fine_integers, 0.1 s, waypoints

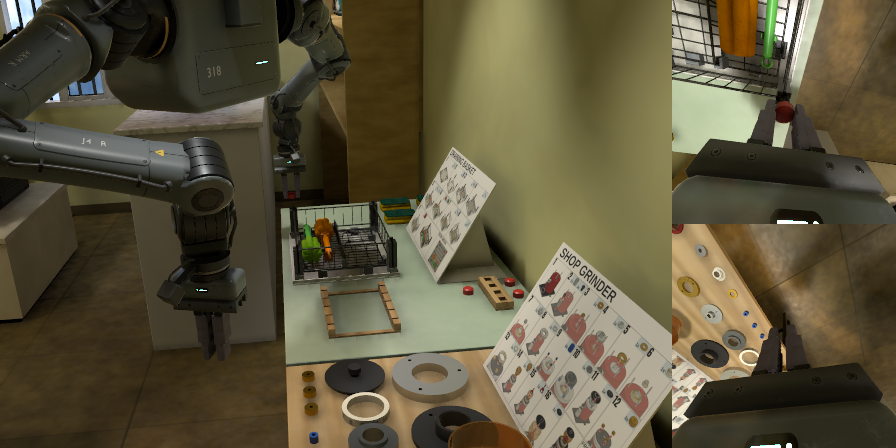R 250 -313 251, 0 0 -100, -94 -34 1, 12. L -282 646 151, 0 -1 -100, -80 -60 0, 26. Base. Camera 853 -933 742, -50 80 -34, 86 51 -4
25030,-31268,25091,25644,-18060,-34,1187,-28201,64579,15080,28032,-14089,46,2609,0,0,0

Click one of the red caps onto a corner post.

25043,-31205,25035,25644,-18061,-33,1187,-28167,64640,13454,28032,-14088,48,0,2,0,1
